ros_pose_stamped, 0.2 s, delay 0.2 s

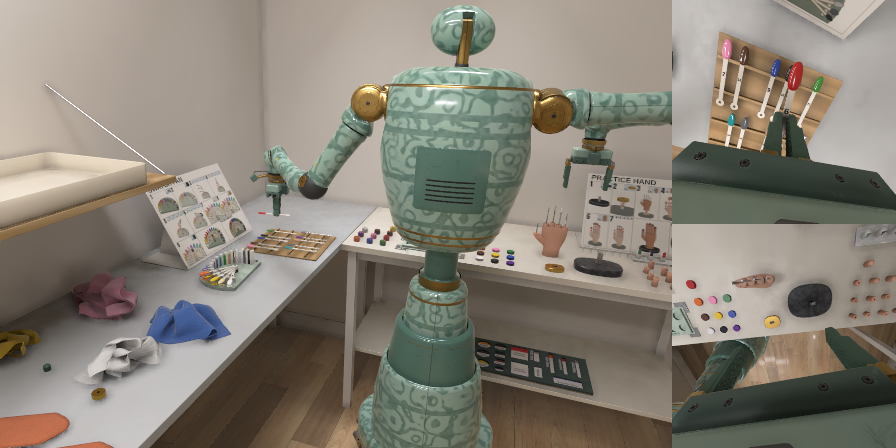R 319 -439 292, 0 0 -100, 0 -100 0, 110. L 259 617 113, 1 1 -100, 100 6 1, 7. Base. Camera -1342 18 654, 92 21 -32, 23 -97 2
right_pose: {position: {x: 0.3190, y: -0.4390, z: 0.2919}, orientation: {x: -1.000, y: 0.000, z: 0.000, w: 0.000}}
right_gripper: {position: 0.1100}
left_pose: {position: {x: 0.2594, y: 0.6166, z: 0.1132}, orientation: {x: -0.684, y: -0.729, z: -0.009, w: 0.001}}
left_gripper: {position: 0.0069}
base: {forward: 0.0000, left: 0.0000, turn_left: 0.000}

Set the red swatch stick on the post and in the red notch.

right_pose: {position: {x: 0.3188, y: -0.4390, z: 0.2920}, orientation: {x: -1.000, y: 0.000, z: 0.000, w: 0.000}}
left_pose: {position: {x: 0.1446, y: 0.6330, z: 0.1138}, orientation: {x: -0.613, y: -0.790, z: -0.007, w: 0.002}}
left_gripper: {position: 0.0042}
